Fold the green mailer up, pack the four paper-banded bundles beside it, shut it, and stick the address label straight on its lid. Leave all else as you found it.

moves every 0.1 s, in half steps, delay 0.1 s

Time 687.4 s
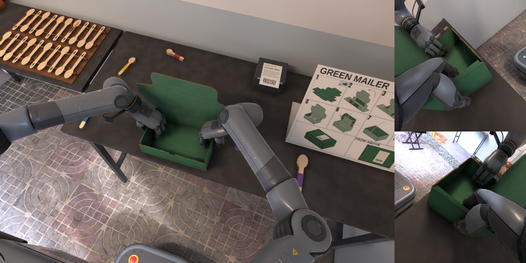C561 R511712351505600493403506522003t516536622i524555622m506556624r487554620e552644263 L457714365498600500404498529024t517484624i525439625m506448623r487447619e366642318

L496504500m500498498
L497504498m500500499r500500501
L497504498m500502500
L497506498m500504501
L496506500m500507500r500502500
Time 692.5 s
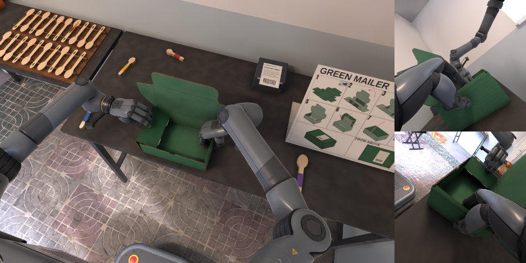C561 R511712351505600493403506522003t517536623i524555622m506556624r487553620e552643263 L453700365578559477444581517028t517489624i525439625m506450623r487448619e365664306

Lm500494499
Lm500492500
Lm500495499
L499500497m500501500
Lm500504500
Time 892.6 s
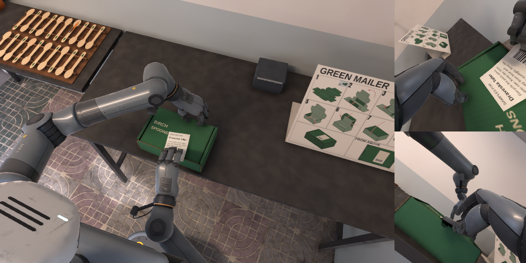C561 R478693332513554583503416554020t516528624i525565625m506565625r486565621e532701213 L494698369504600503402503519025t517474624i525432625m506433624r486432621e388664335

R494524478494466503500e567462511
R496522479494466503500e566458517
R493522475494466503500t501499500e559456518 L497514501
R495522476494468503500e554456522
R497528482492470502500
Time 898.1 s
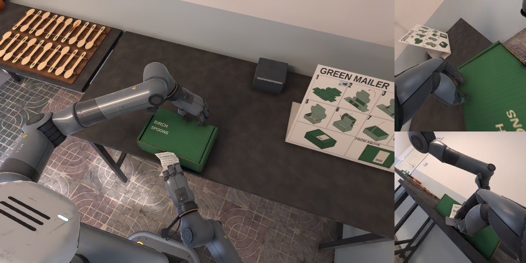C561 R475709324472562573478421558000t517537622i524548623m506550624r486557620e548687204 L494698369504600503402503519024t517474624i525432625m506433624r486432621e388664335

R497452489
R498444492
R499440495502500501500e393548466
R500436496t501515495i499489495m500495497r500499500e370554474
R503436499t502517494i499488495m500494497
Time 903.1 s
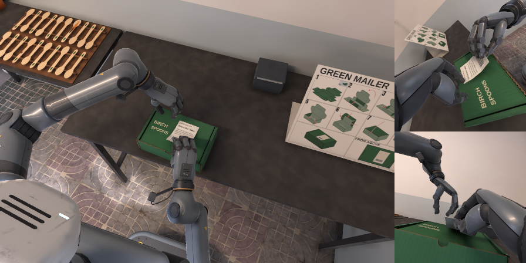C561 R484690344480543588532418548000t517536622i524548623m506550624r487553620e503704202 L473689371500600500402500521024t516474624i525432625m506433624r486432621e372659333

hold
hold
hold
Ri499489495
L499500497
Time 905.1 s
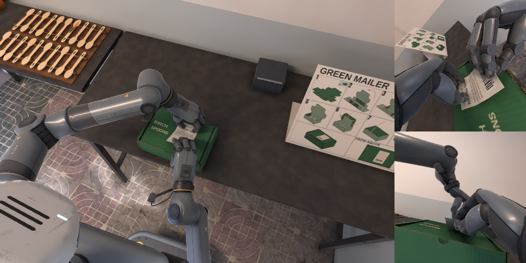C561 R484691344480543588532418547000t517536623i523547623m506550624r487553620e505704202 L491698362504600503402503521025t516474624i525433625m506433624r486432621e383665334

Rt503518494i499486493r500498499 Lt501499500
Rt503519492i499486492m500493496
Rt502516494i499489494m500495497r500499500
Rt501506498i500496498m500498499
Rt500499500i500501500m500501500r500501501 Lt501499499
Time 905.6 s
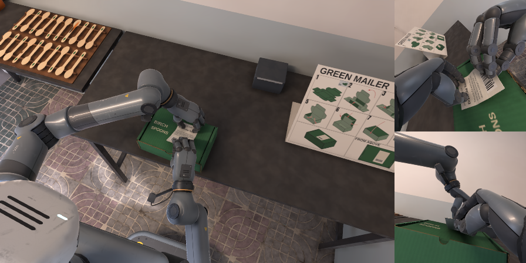C561 R483691344480543588532418547000t517536622i523547623m506550624r487551620e505704202 L491698362504600503402503521025t517474624i525433625m506433624r486432621e383665334

Rt500498500i500501500m500501500r500503500
Rt500498500i500502500m500502500r500504500
Rt500497500i500502500m500503500r500504500 Lt501498500
Rt500495500i501506500m500506500r499506500
Rt501488500i501516501m500513500r499510500
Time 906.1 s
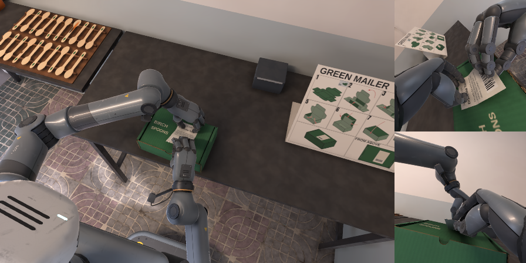C561 R483691344480543588532418547004t516531623i524550623m506554624r487556620e505704202 L491699362504600503402503521025t517474623i525433625m506433624r486432621e383665334

Rt501486500i502517501m500514500r499510501 Li500501499
Rt502487500i501512501r499508501
Rt502491500 Lt501497501
Ri500502500
Rt502498500r500501500 Li500499501
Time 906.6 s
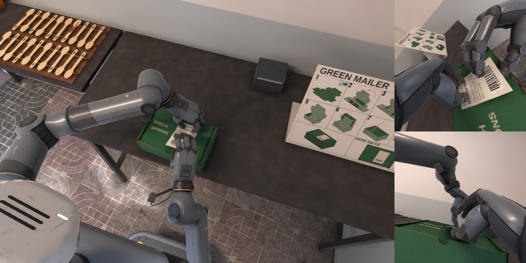C561 R483691344480543588532418547034t516516623i525567624m506568624r486567621e505704202 L491698362504600503402503521024t517474624i525434624m506433624r486432621e383665334

Rt502500500
Rt502501501 Lm500499501
Rt502502501
Rt501503501
Rt501503500
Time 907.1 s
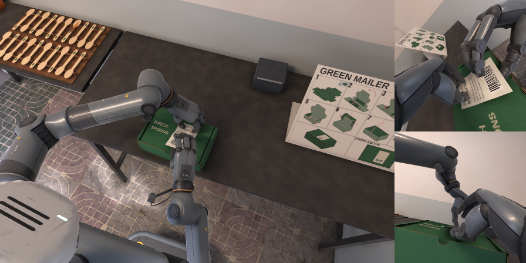C561 R483691344480543588532418547033t518518624i525568624m506568624r486568621e505704202 L491698362504600503402503521024t517473624i525433625m506433625r486432621e383665334

Rt500503500
R503506499
Rt500502500 Lt500498499
R502506501
Rt500501500 Lt500499499m500500499
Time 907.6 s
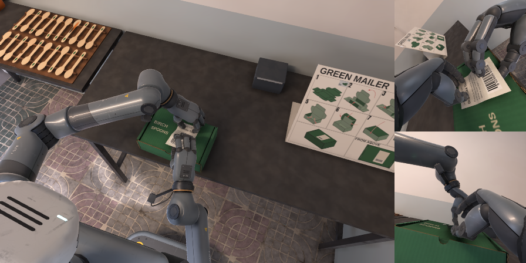C561 R483691344480543588532418547030t518521624i525568624m506568624r486568621e505704202 L491698362504600503402503521024t517473624i525433625m506433625r486432621e383665334

hold
Rt499502500
Rt499503500
Rt499504500 Lm500500501
Lt500500501
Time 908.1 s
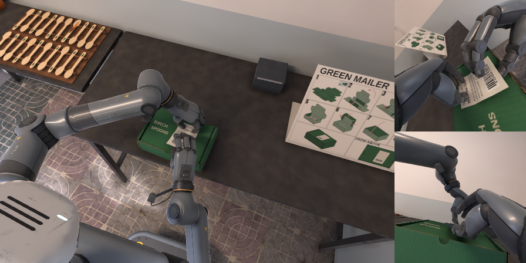C561 R483691344480543588532418547027t517524624i525568624m506568624r486568621e505704202 L491699362504600503402503521024t517473623i525433625m506433624r486432621e383665334

R501502494
R502502489e496508519
R500502488e499508518
R500504488e496508519
R500504488e493508517
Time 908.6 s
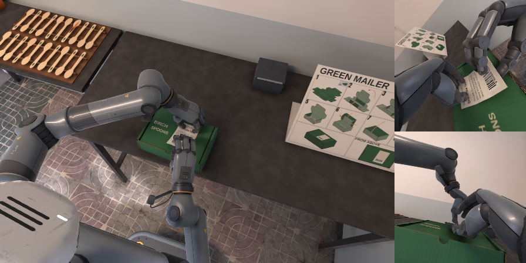C561 R483690342480543588532418547025t517526624i525568624m506568624r486568621e506703201 L491698362504600503402503521024t517473623i525433625m506433625r486432621e383665334

R500504488e492508518
R500504493e490510522 Lt500501501
Re488512525
hold
Lt500501500
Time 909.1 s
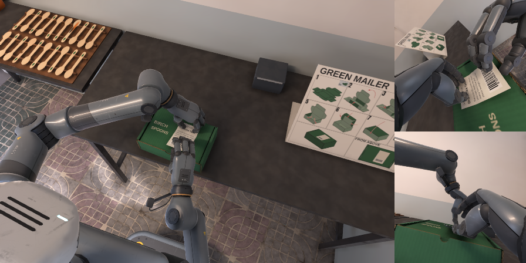C561 R483690341480543588532418547025t517526624i525568624m506568624r486568621e507702199 L491698362504600503402503521024t517473624i525433625m506433625r486432621e383665334

R502502497
R499500486 Lt500502500
R503496471
R523488460
R546478457497498498500 Lt499502500
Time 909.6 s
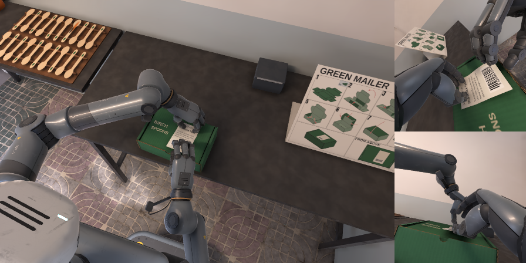C561 R484688335480543588532418547025t517526624i525568624m506568624r486568621e509700194 L491698362504600503402503521024t517473623i525433625m506433625r486432621e383665334

R565476464493494489500
R577480470489488480500
R582482473485484473500e530496504
R585482473485484470500e537498512
R587486474485484470500 Lt500502501
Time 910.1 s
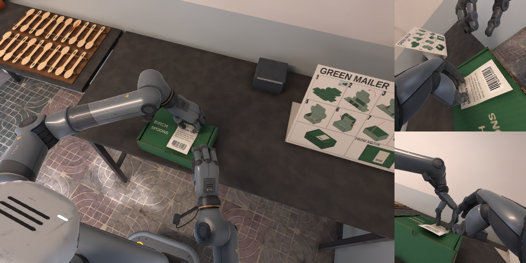C561 R501682328479555581513420558025t516526624i525568624m506568624r486568621e519693186 L491699362504600503402503521024t517474623i525433625m506433625r486432621e383665334

R586488475484484472500e559492525
R586488478485484473500e563490531
R576490479487486474500e566488533 L497514498
R546496488493492484500e553494535
hold
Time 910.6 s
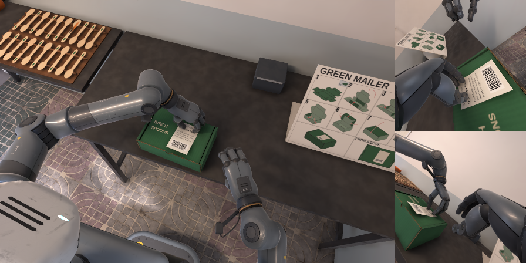C561 R522678322484571569484429569025t516526624i525568624m506568624r486568621e534684185 L491698362504600503402503521025t517474624i525433625m506433625r486432621e383665334

R502504497
hold
L497510498
L498494499
L496480500
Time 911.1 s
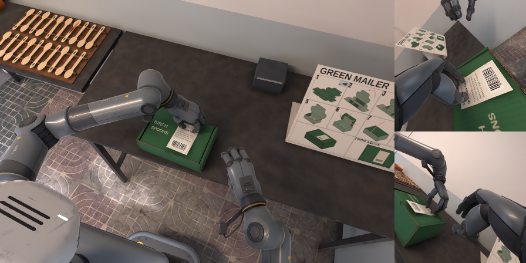C561 R523677322484571569484429569025t516526624i525568624m506568624r486568621e534684185 L491698362504600503402503521024t516473624i525433625m506433625r486432621e383665334

L491482504t501500500
L487496506t500499500
L493512505
L497522501
L499522497
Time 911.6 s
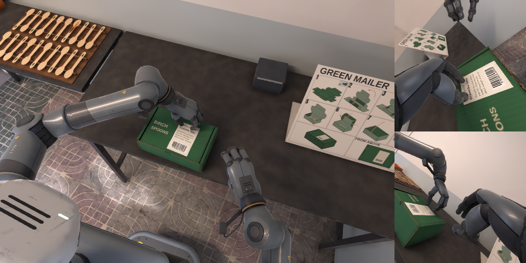C561 R522677322484571569484429569025t516526624i525568624m506568624r486568621e534684185 L489697364504600502402504521025t517474624i525433625m506433625r486432621e382664334

L499516497
hold
L499510497
L498494499t501499500
L501480491
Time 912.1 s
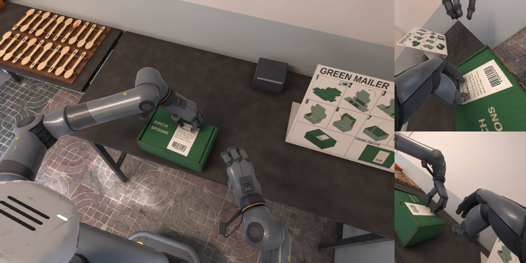C561 R522678322484571569484429569025t516526624i525568624m506568624r486568621e534684185 L489698364504600503402503521025t516474624i525433625m506433625r486432621e382665333

L508482458
L513498434
L508514454
L503522483
L499522497
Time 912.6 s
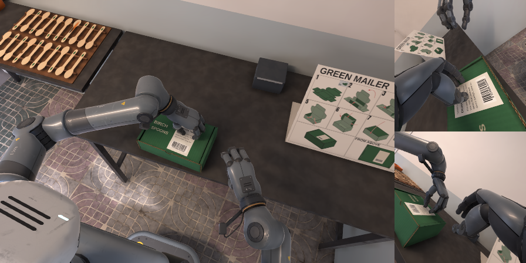C561 R522677322484571569484429569025t516526624i525568624m506568624r486568621e534684185 L491697355504600503402504521024t517473624i525433625m506433625r486432621e381666333

L498516499
Lt499501500
L499508497
L501492498
L494478499
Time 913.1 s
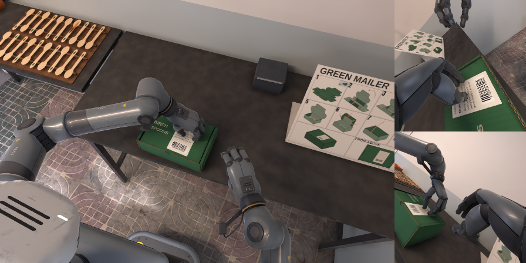C561 R522678322484571569484430569025t516526624i525568624m506568624r486568621e534684185 L491698355504600502402503521024t516473624i525433625m506433625r486432621e381667332

L476482498
L464498495
L474514497
L492522498
L501522498
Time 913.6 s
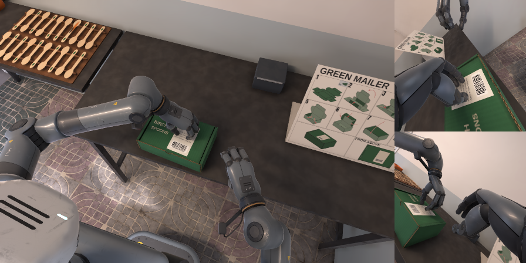C561 R522677322484571569484429569025t516526624i525568624m506568624r486568621e534684185 L486697355505600502402504521025t516474624i525433625m506433625r486432621e376666331

L501516498
Lt500499500
R500506496 L499508497
L499492497
L496478491
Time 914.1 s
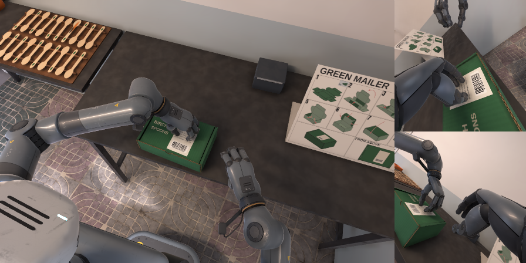C561 R522678322484571569484429569025t516526624i525568624m506568624r486568621e534684185 L486699355504600502402503521025t516474624i525433625m506433625r486432621e377667331

L488482468
L483498449
L487514462
L495522485
L499524497
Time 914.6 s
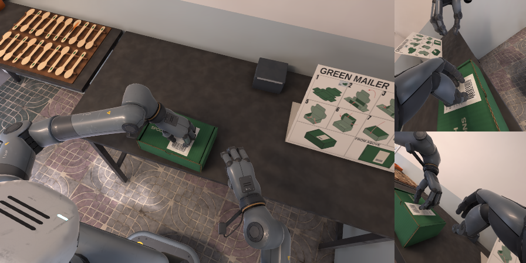C561 R522678322484571569484429569025t516526624i525568624m506568624r486568621e534684185 L483697347504600502402504521024t517473624i525433625m506433625r486432621e373667329

L501516498
L501512498
L501508498
L500492500e514490512
L503478495
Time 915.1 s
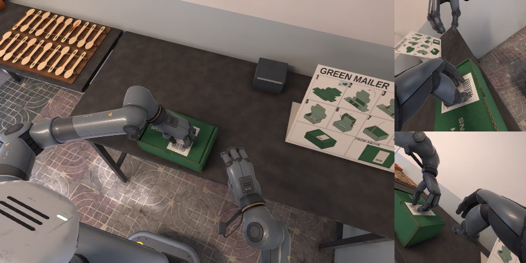C561 R522678322484571569484429569025t516526624i525568624m506568624r486568621e534684185 L483699347504600502402503521024t517473624i525433625m506433625r486432621e373668329

L516480479
L525496468
L517512478
L507522492
L501522498
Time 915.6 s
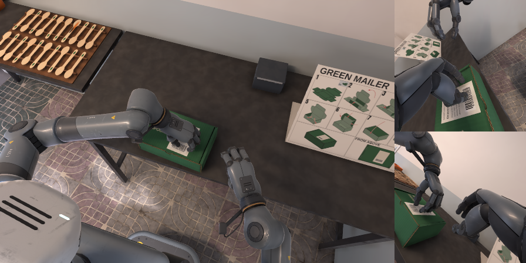C561 R523678322484571569484429569025t516526624i525568624m506568624r486568621e534684185 L487697344504600502402503521024t517473624i525433625m506433625r486432621e375667330

L499516497
L498510496
hold
Lt501501500
hold
L499510497
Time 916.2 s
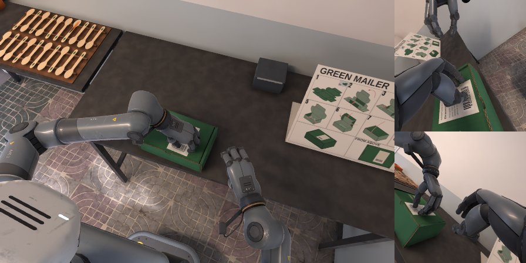C561 R522678322484571569484429569025t516526624i525568624m506568624r486568621e534684185 L487699344504600503402503521024t516473623i525433625m506433625r486432621e375668330

L499510497
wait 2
L499506497
L499486497t501502501
L496466500
L476458518t501500500
L455464534t500499500
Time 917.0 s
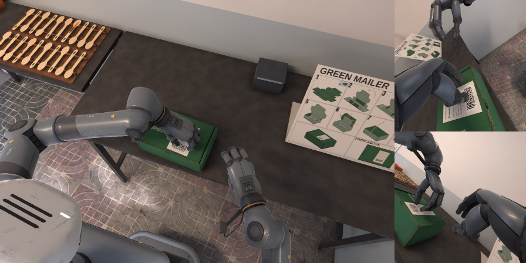C561 R523678322484571569484430569025t516526624i525568624m506568624r486568621e534684185 L487694344504600502402504521026t517475624i525433625m506433625r486432621e375667331

L443468543
L446472542
L467482525
hold
hold
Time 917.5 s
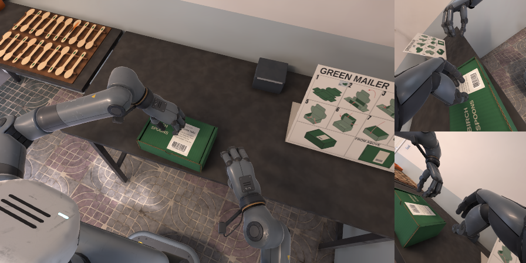C561 R522678322484571569484430569025t516526624i525568624m506568624r486568621e534684185 L475687354505600502402504521025t517474624i525433625m506433625r486432621e367661329

L501502498
Rt500496500i500503500m500503500r500503500 L495500501502498501500t500502500i500498500m500498500r500498500
R505500491t500491500i501509500m500509500r499509500 L464490514502492501500t500507500i501493500m500493500r499493500
R509498489t500486500i501514501m500514500r499513500 L432482526499484502500t500513500i501488500m500487500r499488500
R508496486t500483500i502516501m500517500r499517500 L416478530497482501500t500516500i502484500m500484500r499484500
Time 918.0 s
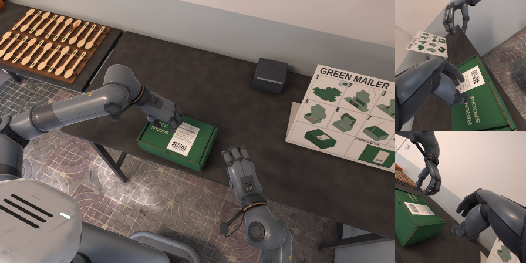C561 R523677322484571569484430569037t516520624i526574624m506574624r485574621e534684185 L470685357504600503401503517033t517478624i526428625m506428625r485428621e365660329

R508498486t500482500i502517500m500517500r499517500 L415476532497482501500t500518500i502483500m500483500r499484500
R511498488t500486500i501513500m500513500r499513500 L414478533498482503500t500518499i502483499m500483499r498483500
R511498488 L417478533498482503500t500515499i501486499m500485499r499486500
R511498488r500503500 L417476533498482503500i501491500r499490500
R510496487 L415476532499480502500m500496500
